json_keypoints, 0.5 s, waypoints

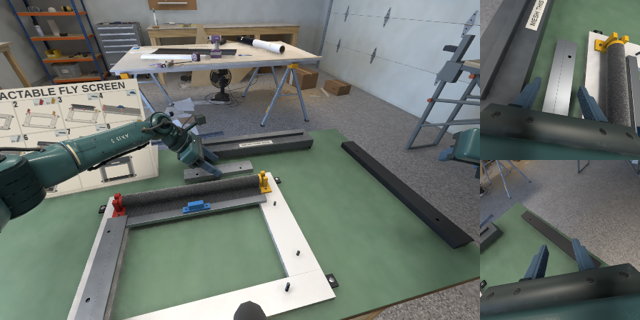R 455 -420 201, 69 -32 -65, -42 -91 1, 44. L 623 102 34, 17 -65 -74, -96 -27 1, 67. Base. Head 2 38. Camera 116 4 449, 79 3 -61, 4 -100 0
{"right": {"points": [372.6, -381.8, 279.3, 468.6, -391.0, 201.1, 442.0, -449.1, 201.4]}, "left": {"points": [601.9, 180.0, 123.1, 580.9, 90.5, 34.5, 664.8, 113.6, 34.0]}, "base": [0.0, 0.0, 0.000], "head": [0.040, 0.658]}

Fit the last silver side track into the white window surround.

{"right": {"points": [373.0, -381.7, 279.2, 469.0, -390.9, 200.9, 442.5, -449.1, 201.3]}, "left": {"points": [603.5, 171.2, 104.1, 582.3, 82.1, 15.2, 666.2, 105.2, 14.6]}, "base": [-0.2, 0.0, 0.000]}
